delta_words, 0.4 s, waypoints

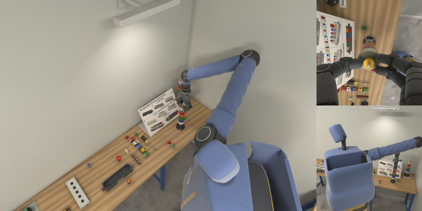R 195 1294 1129, -1 100 0, 69 1 -72, 27, tips 0 -25 158, 15 24 160, -15 24 160. Base. Camera 2386, -1 75 66, 100 1 0

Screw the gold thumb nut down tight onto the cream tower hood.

R right 0 ccw 46 close 7t500505500i500500501m500495500 B500500500
